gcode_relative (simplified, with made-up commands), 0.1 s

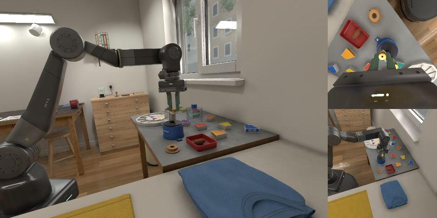R 620 213 138, 0 0 -100, -96 26 0, 21. Camera 652 -452 280, -11 97 -21, 99 10 -8

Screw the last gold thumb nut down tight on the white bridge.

G91 G1 X0.0 Y0.3 Z0.0 A0.0 B0.0 C-1.3 S35.5
